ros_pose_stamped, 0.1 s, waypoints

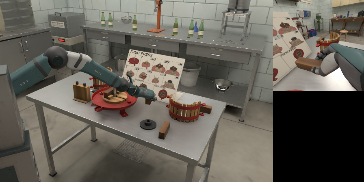R 119 -787 84, 53 -47 -71, -66 -75 0, 24, tips 15 25 124, 21 63 126, 4 64 125. Base. Camera -931 -207 716, 81 -38 -44, -42 -91 1
pose: {position: {x: 0.1195, y: -0.7874, z: 0.0845}, orientation: {x: 0.864, y: -0.328, z: 0.357, w: 0.134}}
gripper: {position: 0.0242}
thumb: {thumb_x: 0.0148, thumb_y: 0.0245, thumb_z: 0.1245}
index: {index_x: 0.0214, index_y: 0.0633, index_z: 0.1257}
middle: {middle_x: 0.0040, middle_y: 0.0642, middle_z: 0.1252}
base: {forward: 0.0000, left: 0.0000, turn_left: 0.000}

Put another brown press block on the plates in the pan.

pose: {position: {x: 0.1005, y: -0.7690, z: 0.1485}, orientation: {x: 0.866, y: -0.323, z: 0.359, w: 0.132}}
gripper: {position: 0.0103}
thumb: {thumb_x: 0.0182, thumb_y: 0.0519, thumb_z: 0.1157}
index: {index_x: 0.0202, index_y: 0.0443, index_z: 0.1187}
middle: {middle_x: 0.0045, middle_y: 0.0568, middle_z: 0.1223}
